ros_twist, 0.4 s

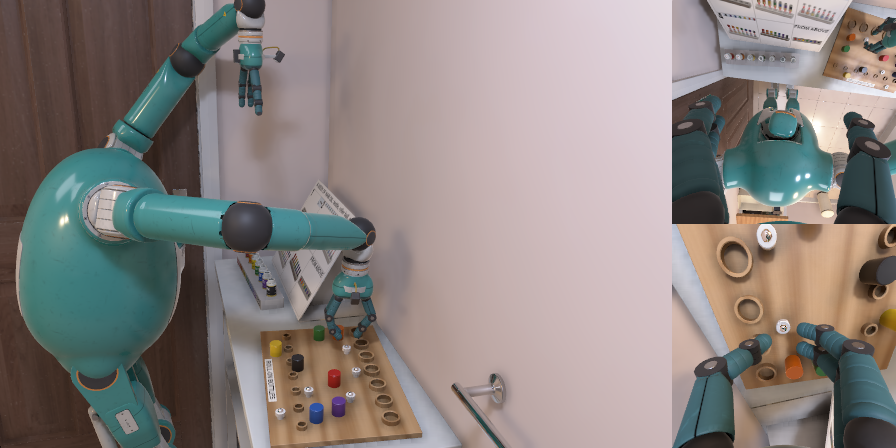R 473 -364 67, -6 2 -100, -97 25 7, 26, tips 0 -22 145, 12 21 146, -12 21 146. L 339 -4 529, 0 0 -100, 0 -100 0, 126, tips 0 75 145, 12 -74 147, -12 -74 147. Base. Camera 30 -1487 723, 32 89 -32, 94 -33 3

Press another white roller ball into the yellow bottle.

right_twist: {linear: {x: 0.002, y: -0.004, z: -0.024}, angular: {x: 0.00, y: 0.00, z: 0.00}}
right_gripper: {position: 0.026}
right_thumb: {thumb_x: 0.000, thumb_y: 0.000, thumb_z: 0.000}
right_index: {index_x: 0.000, index_y: 0.000, index_z: 0.000}
right_middle: {middle_x: 0.000, middle_y: 0.000, middle_z: 0.000}
left_twist: {linear: {x: 0.000, y: 0.000, z: 0.000}, angular: {x: 0.00, y: 0.00, z: 0.00}}
left_gripper: {position: 0.126}
left_thumb: {thumb_x: 0.000, thumb_y: 0.000, thumb_z: 0.000}
left_index: {index_x: 0.000, index_y: 0.000, index_z: 0.000}
left_middle: {middle_x: 0.000, middle_y: 0.000, middle_z: 0.000}
cmd_vel: {linear: {x: 0.000, y: 0.000}, angular: {z: 0.000}}
